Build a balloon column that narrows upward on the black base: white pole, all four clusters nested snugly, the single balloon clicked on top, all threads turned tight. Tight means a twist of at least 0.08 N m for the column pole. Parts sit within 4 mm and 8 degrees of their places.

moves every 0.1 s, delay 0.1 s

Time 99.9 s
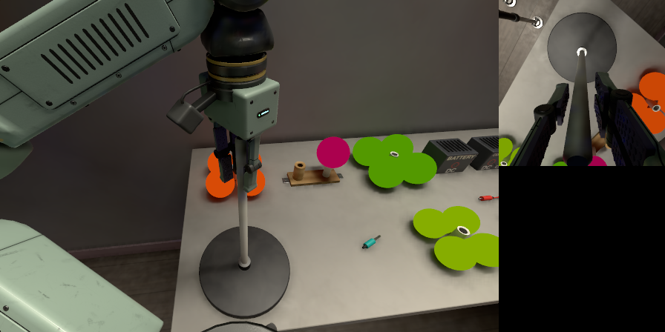C542 R498558315500600500426501567028e425535277 E494542

R500499500501478500500
hold
R500501501500500500500
hold
hold
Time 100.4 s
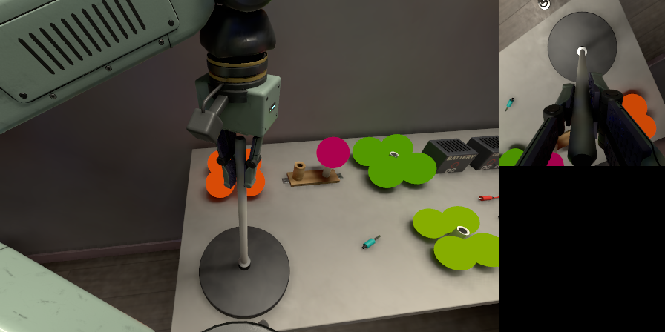C542 R498558315500600500410500543014e426531272 E494542

R499500501500500500495
hold
R499500501500507500500
R499500501500519500500
R499500501500529500500e497518521
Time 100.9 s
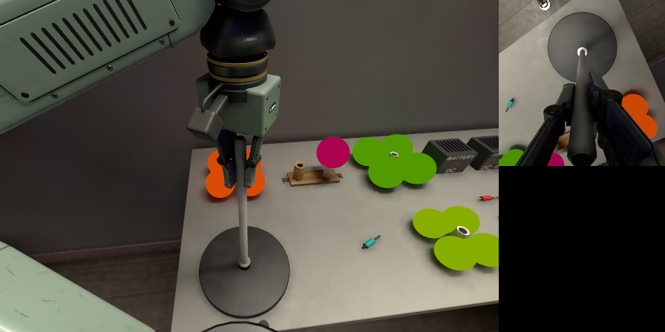C542 R498558315500600500413500549014e425533275 E494542

R499500501500532500500
R499500501500526500500
hold
R499500501500504500500
hold
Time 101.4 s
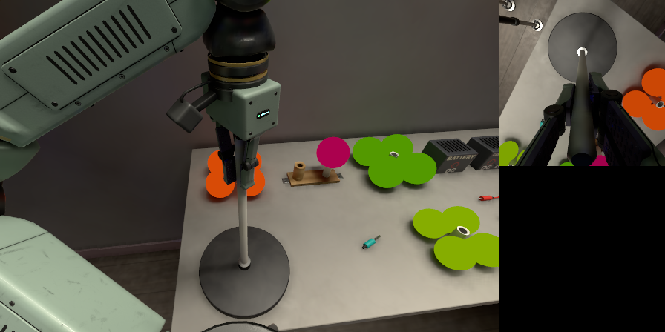C542 R498558315500600500438500578014e425539283 E494542

hold
R499500501501501500514
hold
R499500501500500500500
hold
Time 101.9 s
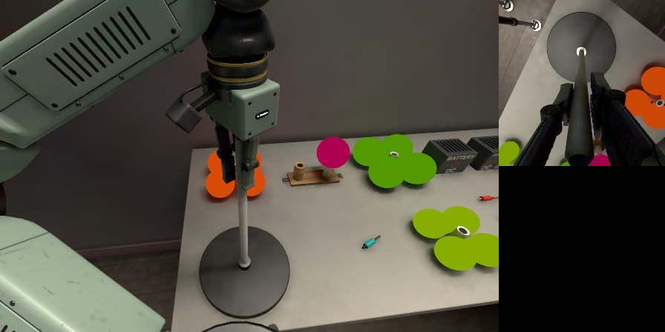C542 R498558315500600500438500579022e425539283 E494542

hold
hold
R500500500500488500500
R500500500500467500500e501478473
R500500500500463500482
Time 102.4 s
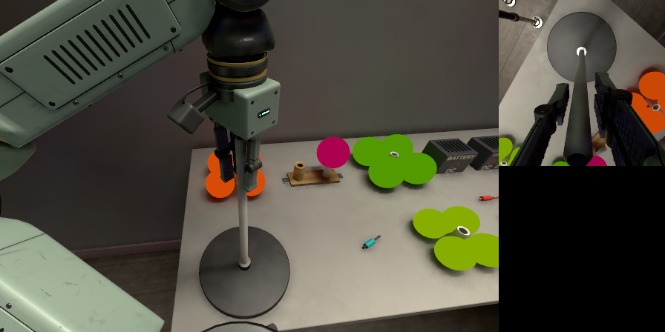C542 R498558315500600500429500570028e425538281 E494542

R500500500500479500500
hold
hold
hold
hold
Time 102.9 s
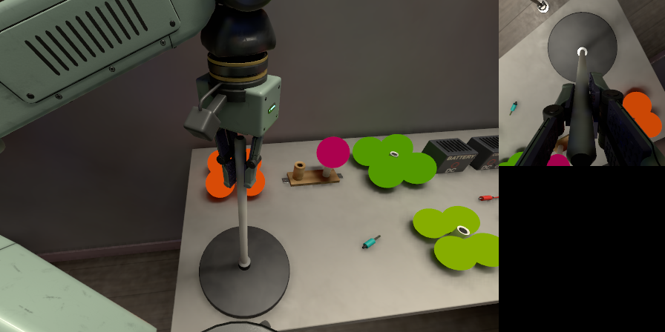C542 R498558315500600500413500548015e426532274 E494542

R499499500
R499499500500500500495
R499499500500507500500
R499499500500519500500e498510512
R499499500500528500500
